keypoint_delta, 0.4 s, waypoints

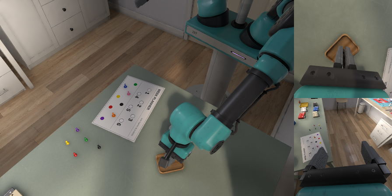R -86 414 884, -77 34 -54, -62 -20 76, 94. L 53 675 261, -24 94 -25, -73 -1 68, 6. Camera 710, -3 79 62, 100 4 0

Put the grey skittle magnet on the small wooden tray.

L501506501489500506507500490
